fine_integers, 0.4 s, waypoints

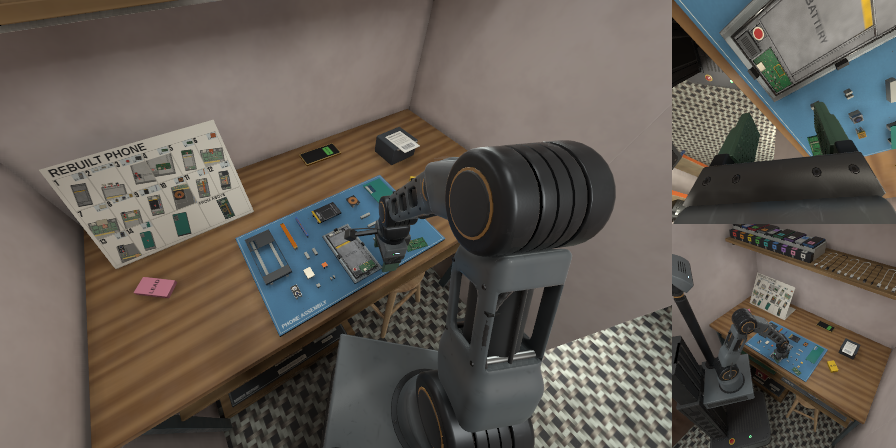R 404 108 64, 0 0 -100, 94 33 0, 68. Base. Head 10 53. Camera 13 179 696, 60 10 -80, 17 -99 0
40422,10830,6418,-18130,-25631,39,6837,0,0,0,1677,9203

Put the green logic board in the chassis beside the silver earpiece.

44323,6206,6996,-25614,-18090,17,8036,-3,0,-3,1674,9202
